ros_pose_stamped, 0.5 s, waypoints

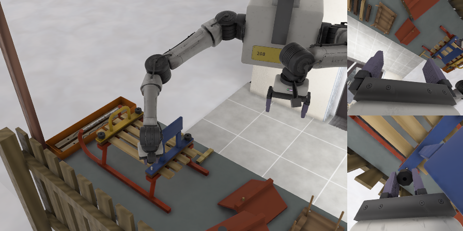R 580 -414 249, -24 -13 -96, -48 88 0, 32. L 599 63 625, 0 0 -100, 0 -100 0, 94. Base. Camera 1547 22 1298, -75 -26 -62, -31 95 -2
right_pose: {position: {x: 0.5798, y: -0.4136, z: 0.2491}, orientation: {x: 0.245, y: -0.959, z: 0.035, w: 0.135}}
right_gripper: {position: 0.0323}
left_pose: {position: {x: 0.5991, y: 0.0628, z: 0.6247}, orientation: {x: 1.000, y: 0.000, z: 0.000, w: 0.000}}
left_gripper: {position: 0.0940}
base: {forward: 0.0000, left: 0.0000, turn_left: 0.000}

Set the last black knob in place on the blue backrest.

right_pose: {position: {x: 0.5792, y: -0.4117, z: 0.2231}, orientation: {x: 0.378, y: -0.916, z: 0.053, w: 0.127}}
right_gripper: {position: 0.0233}
left_pose: {position: {x: 0.5993, y: 0.0632, z: 0.6244}, orientation: {x: 1.000, y: 0.000, z: 0.000, w: 0.000}}
base: {forward: -0.0001, left: -0.0001, turn_left: 0.000}
